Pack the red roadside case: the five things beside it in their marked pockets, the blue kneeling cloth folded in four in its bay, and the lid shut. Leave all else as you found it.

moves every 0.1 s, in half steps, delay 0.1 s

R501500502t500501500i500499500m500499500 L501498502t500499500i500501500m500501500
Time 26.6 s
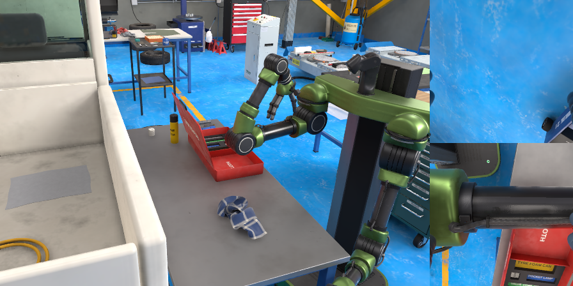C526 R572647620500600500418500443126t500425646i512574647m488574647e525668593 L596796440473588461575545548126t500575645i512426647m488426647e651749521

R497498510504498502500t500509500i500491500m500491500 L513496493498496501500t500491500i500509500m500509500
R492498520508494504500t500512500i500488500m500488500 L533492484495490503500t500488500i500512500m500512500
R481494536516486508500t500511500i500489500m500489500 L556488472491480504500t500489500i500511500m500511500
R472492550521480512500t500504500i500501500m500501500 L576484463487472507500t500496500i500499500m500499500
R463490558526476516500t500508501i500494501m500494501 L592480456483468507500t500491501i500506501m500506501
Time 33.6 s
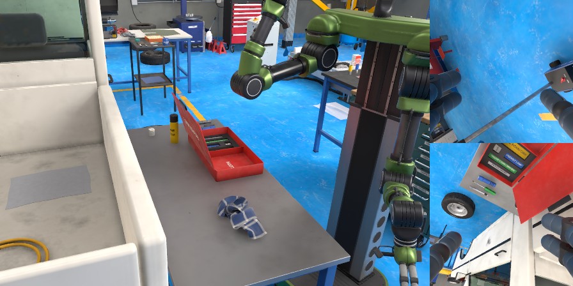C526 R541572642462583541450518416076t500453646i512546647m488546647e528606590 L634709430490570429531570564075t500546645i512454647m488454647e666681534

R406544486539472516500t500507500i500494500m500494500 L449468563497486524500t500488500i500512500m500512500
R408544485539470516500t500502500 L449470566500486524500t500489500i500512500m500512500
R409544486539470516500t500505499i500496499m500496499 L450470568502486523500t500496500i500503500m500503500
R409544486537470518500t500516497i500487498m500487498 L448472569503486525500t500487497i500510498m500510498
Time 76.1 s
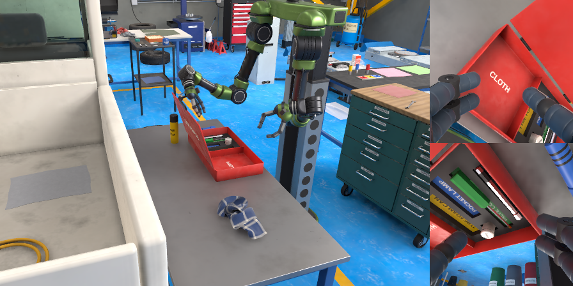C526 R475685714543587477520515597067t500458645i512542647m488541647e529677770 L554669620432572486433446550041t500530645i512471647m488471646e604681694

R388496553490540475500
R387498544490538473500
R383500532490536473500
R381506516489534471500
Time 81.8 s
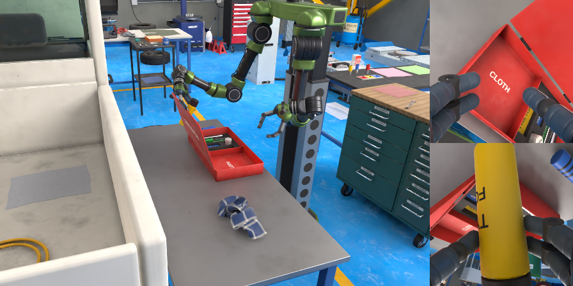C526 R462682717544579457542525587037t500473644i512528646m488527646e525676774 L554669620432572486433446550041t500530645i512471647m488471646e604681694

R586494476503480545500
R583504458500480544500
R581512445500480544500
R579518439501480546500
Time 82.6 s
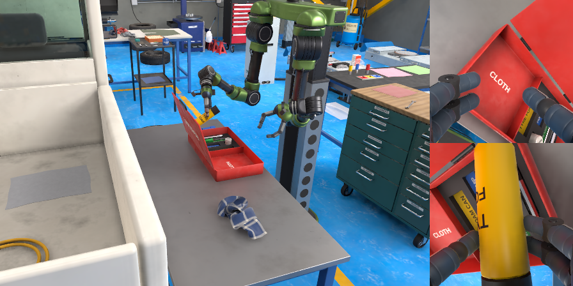C526 R489685703505594465503535594037t500473644i512528646m488527646e552681777 L554669620432572486433446550041t500530645i512471647m488471646e604681694

R575542405500482544500
R573552396500482544500
R569564394501482543500
R564570397499482540500
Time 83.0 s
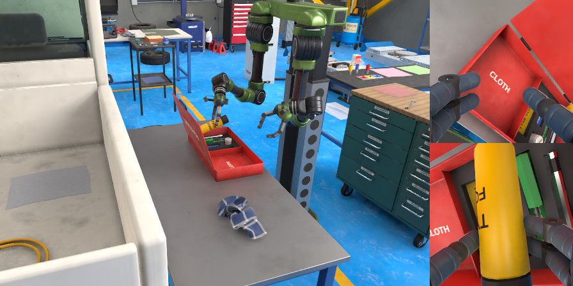C526 R501691688485593465485533593037t500473644i512528646m488527646e559682782 L554669620432572486433446550041t500530645i512471647m488471646e604681694

R551570420500486532500
R538564443499490523500
R522544469t500525491m500477492
R511524487
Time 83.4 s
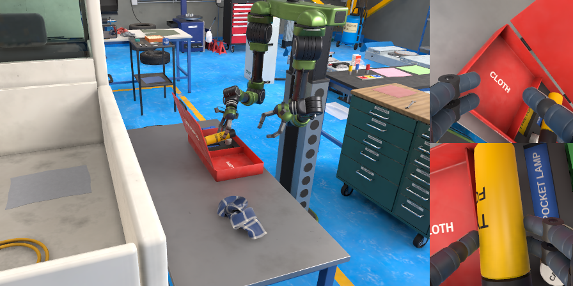C526 R509702674470589464471527592037t500473644i512528646m488527646e559682783 L554669620432572486433446550041t500530645i512471647m488471646e604681694

hold
R501500502498500501500
hold
R501498502
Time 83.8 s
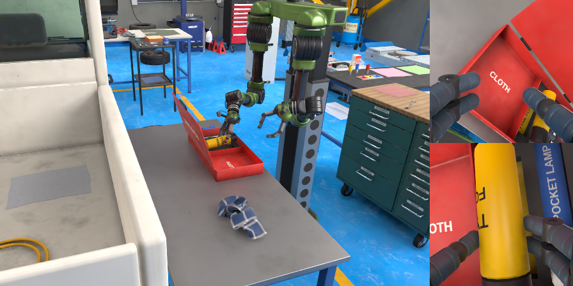C526 R510705672469588464470527591037t500473644i512528646m488527646e559682784 L554669620432572486433446550041t500530645i512471647m488471646e604681694

hold
R500508500500500503500
R500526500497504510500
R500540500495504511500
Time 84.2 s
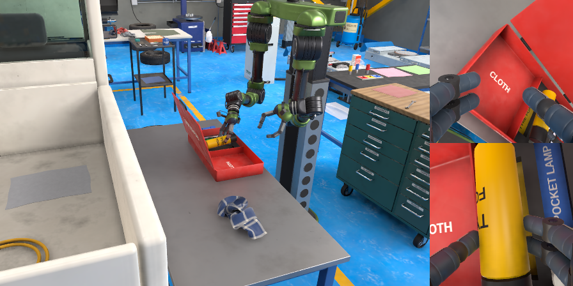C526 R510706672468587463469527591037t500473644i512528646m488527646e559682784 L554669620432572486433446550041t500530645i512471647m488471646e604681694

R500542500497504510500
R497530500
R493516497
R492504499
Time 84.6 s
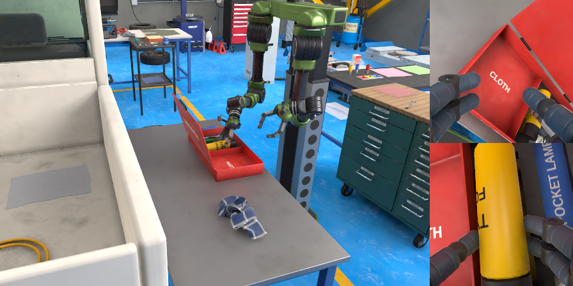C526 R509712671463585463470527592037t500473644i512528646m488527646e560682786 L554669620432572486433446550041t500530645i512471647m488471646e604681694

hold
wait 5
R500500503
hold
hold
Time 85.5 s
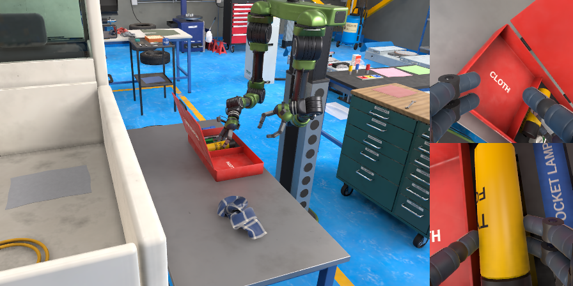C526 R508713671463585463470527592037t500473644i512528646m488527646e560682785 L554669620432572486433446550041t500530645i512471647m488471646e604681694

hold
Rt500513497i500488497m500488497
Rt500501500i500500501m500500501
Rt500499500i500502500m500502500
Rt500498499i500503500m500503500
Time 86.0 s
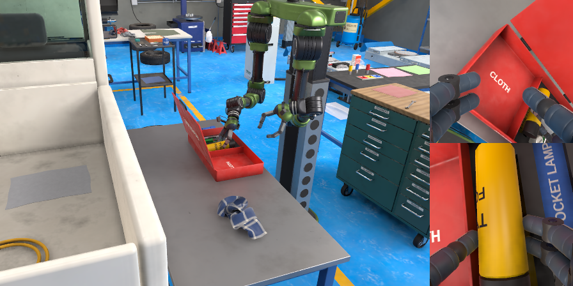C526 R508713671463585463470527592040t500471645i512528647m488527646e560682785 L554669620432572486433446550041t500530645i512471647m488471646e604681694

Rt500498499i500504499m500505500
Rt500493500i500508500m500511500
Rt500491501i500508500m500514501
Rm500515501
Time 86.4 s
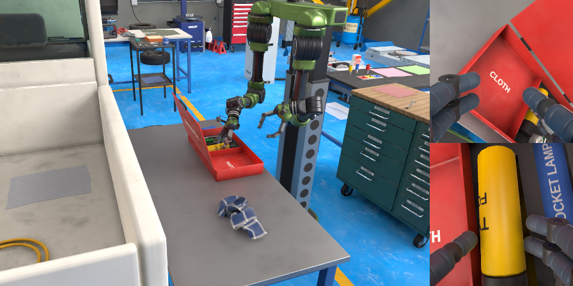C526 R508712671463585463470527592048t500466644i512534646m488529645e560682785 L554669620432572486433446550041t500530645i512471647m488471646e604681694

Rt500496501i500503500m500515501
Rt500499500m500515501
Rm500516501
R501502504m500516501
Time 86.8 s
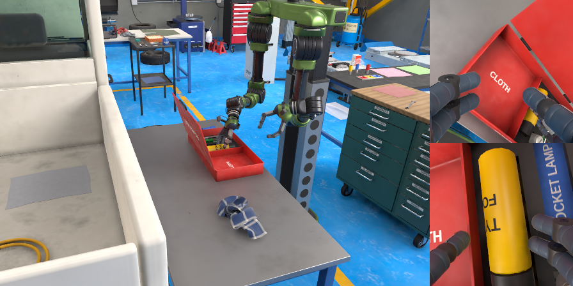C526 R508712671463585463470527592058t500460645i512538647m488534645e560682785 L554669620432572486433446550041t500530645i512471647m488471646e604681694

R503496505m500516501
R506482508
R509462513m500513501
R513438515m500508501
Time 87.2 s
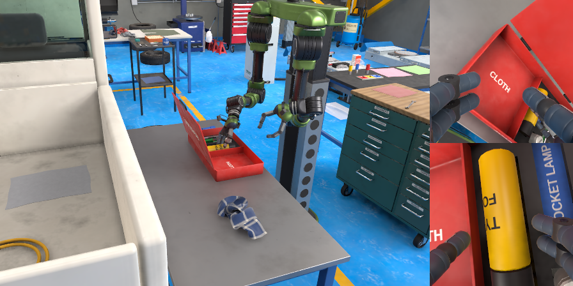C526 R509711672463585463470527592064t500461645i512538647m488546646e560682785 L554669620432572486433446550041t500530645i512471647m488471646e604681694

R510424527503498498500m500494500
R497424547508494494500m500489500
R476442573514492492500m500489500
R458464596520492493500
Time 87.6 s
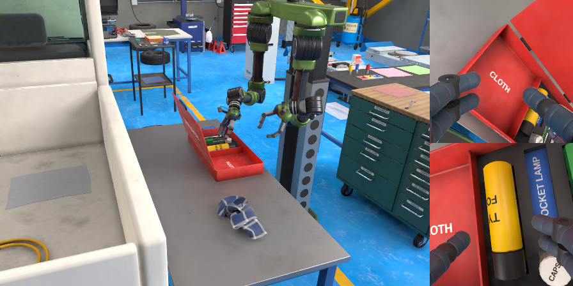C526 R509700676465587464469525592063t500461645i512538647m488543647e560682786 L554669620432572486433446550041t500530645i512471647m488471646e604681694

R447486614523492494500
R444498624524494495500
R444506628524494495500
R449508632525494497500
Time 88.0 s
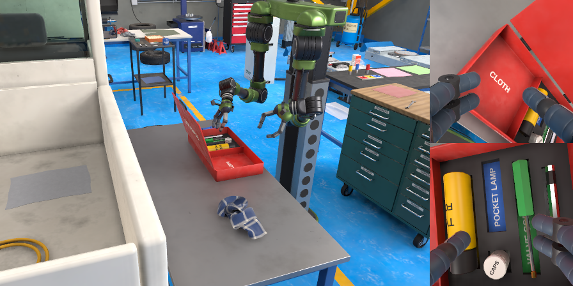C526 R501697694469591473466516593061t500461645i512538647m488539647e562681787 L554669620432572486433446550041t500530645i512471647m488471646e604681694

R455510633524492495500
R462512636524492495500
R469514635520490493500
R476518638520490490500
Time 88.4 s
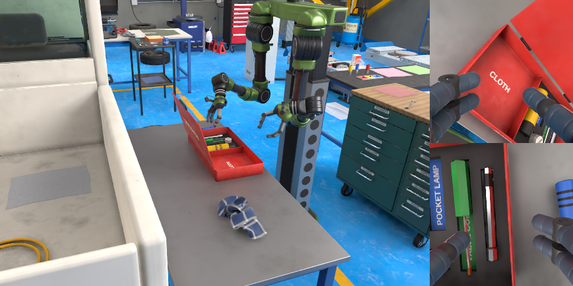C526 R494699715472595483462505592061t500461645i512538647m488539647e566681788 L554669620432572486433446550041t500530645i512471647m488471646e604681694

R481522624516488488500
R484530602513490488500
R487528568509492489500
R492520537
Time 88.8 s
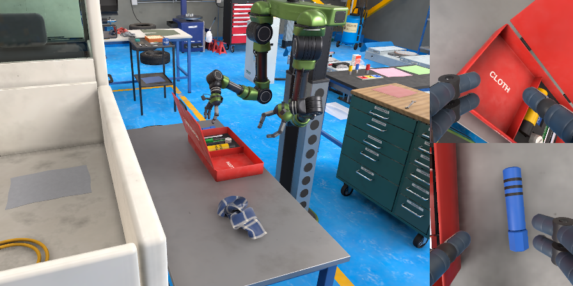C526 R491702735479597489457501590061t500461645i512538647m488539647e569681786 L554669620432572486433446550041t500530645i512471647m488471646e604681694

hold
hold
hold
hold
R494524499t500505500i500495500m500495500
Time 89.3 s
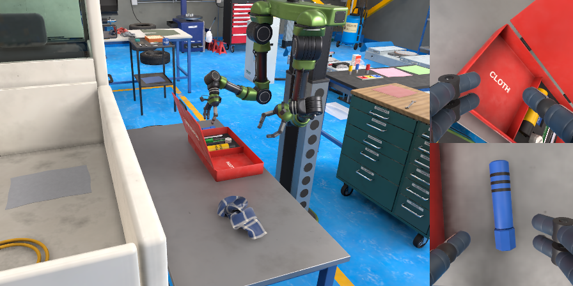C526 R490704738482598491455500589061t500461645i512538647m488539647e568681785 L554669620432572486433446550041t500530645i512471647m488471646e604681694

R486548498
R483566497i500495500m500495500
R485566496t500503500
R488558497t500510499i500492499m500492499
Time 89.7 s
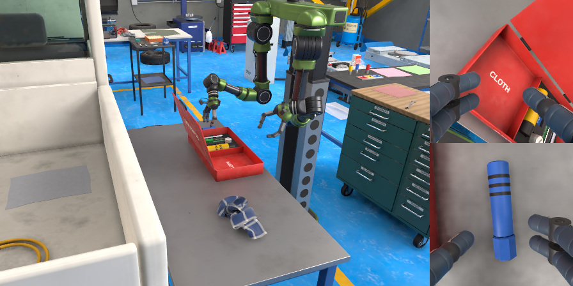C526 R488710737482598491455500589052t500465645i512534647m488534647e568681785 L554669620432572486433446550041t500530645i512471647m488471646e604681694

R490546497t500503500i500498500m500497500
R496530498t500500501i500500501m500499500
Ri500503500m500502500
Rt500497500i500502500
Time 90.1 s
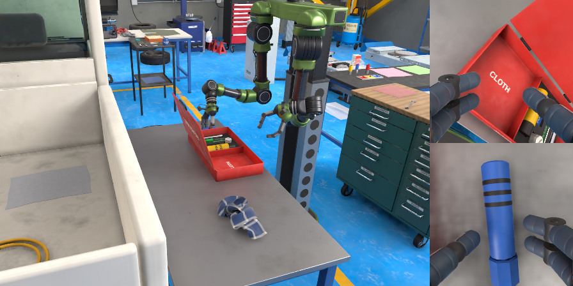C526 R486718737482598491455500590044t500470645i512530647m488530647e569681785 L554669620432572486433446550041t500530645i512471647m488471646e604681694

hold
R501500502
hold
Rt500505500i500495500m500495500
R501498502500502500500
Ri500495500m500495500
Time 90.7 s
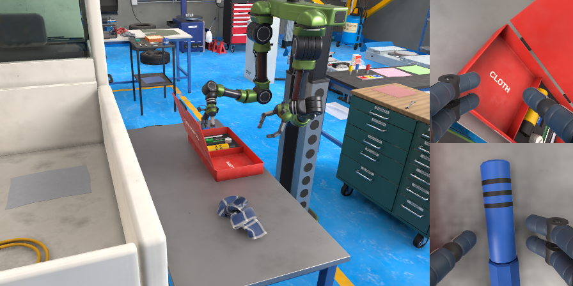C526 R486719736481598491455500589047t500467645i512531647m488531647e569681785 L554669620432572486433446550041t500530645i512471647m488471646e604681694

Rt500505500i500495500m500495500
Rt500505500i500495500m500495500
Ri500495500m500495500
Rt500505500i500495500m500495500
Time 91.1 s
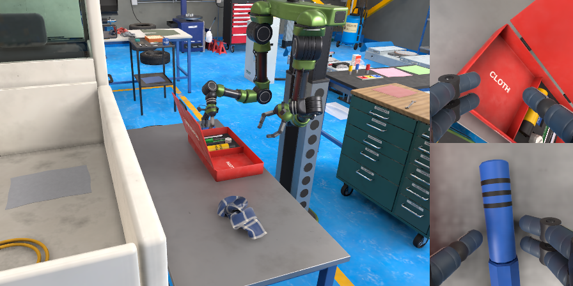C526 R486719737481598491456500590034t500474645i512525647m488525647e569681785 L554669620432572486433446550041t500530645i512471647m488471646e604681694

Rt500504500i500495500m500495500
Rt500504500i500495500m500495500
Rt500504500i500495500m500495500
Rt500501500i500499500m500499500
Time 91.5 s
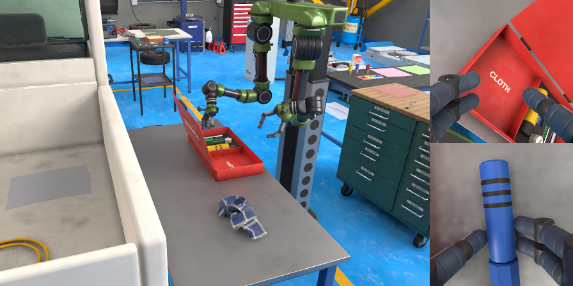C526 R486719737481598491456500590024t500478645i512520647m488520647e569681785 L554669620432572486433446550041t500530645i512471647m488471646e604681694

Rt500504499i500497499m500497499
Rt500508497i500494498m500494498
Rt500511496i500492497m500492497
Rm500492497
Rt500510497i500491497m500491497
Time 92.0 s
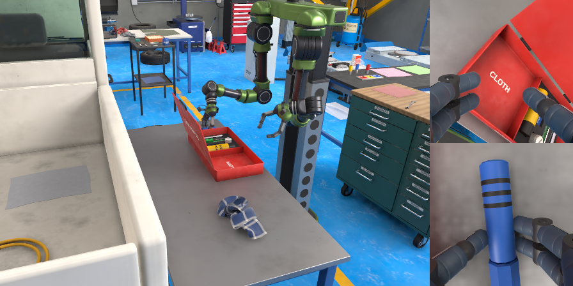C526 R486719737481598491456500590022t500480645i512519647m488519647e569681785 L554669620432572486433446550041t500530645i512471647m488471646e604681694

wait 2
R501482502
R502462499
R503436490503502500500
R504418478507504500500
